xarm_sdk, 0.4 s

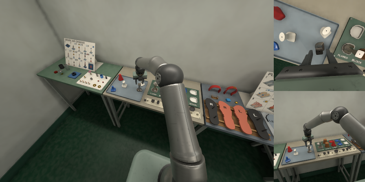R 615 362 100, 13 6 -99, 41 -91 0, 46. Base. Camera 7 176 706, 63 22 -75, 33 -94 0
arm.set_servo_cartesian([615.3, 362.3, 100.1, -179.9, -8.1, 24.3])
arm.set_gripper_position(355)
base.move(0.0, 0.0, 0.0)

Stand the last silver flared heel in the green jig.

arm.set_servo_cartesian([616.3, 362.6, 74.7, -179.9, -8.2, 24.3])
base.move(0.0, -0.2, 0.0)
